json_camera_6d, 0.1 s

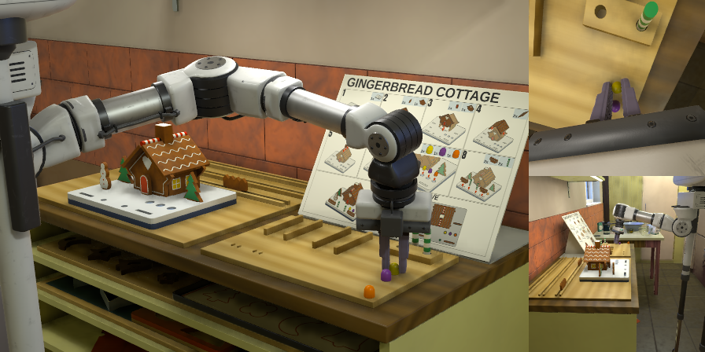R 205 138 1332, 8 88 48, 97 4 -23, 15. Base. Camera 1360, -2 -97 -26
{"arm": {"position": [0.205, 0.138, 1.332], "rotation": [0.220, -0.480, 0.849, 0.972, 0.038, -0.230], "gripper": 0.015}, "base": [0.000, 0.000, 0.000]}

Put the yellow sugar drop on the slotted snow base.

{"arm": {"position": [0.204, 0.133, 1.331], "rotation": [0.219, -0.481, 0.849, 0.972, 0.038, -0.230], "gripper": 0.009}, "base": [0.000, 0.000, 0.000]}
